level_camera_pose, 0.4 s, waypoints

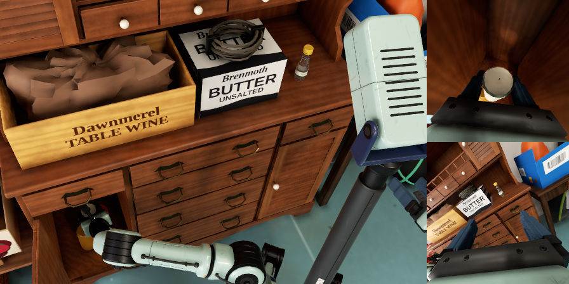R 546 907 591, -35 14 93, 88 37 28, 94. L -350 1470 787, -45 52 72, 85 -1 53, 59. Camera 1763, 6 79 61, 100 -7 0
R636727398465514593588537528094 L413867447455552572585499553059

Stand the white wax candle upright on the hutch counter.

R637727398 L447864417485562577598500520049
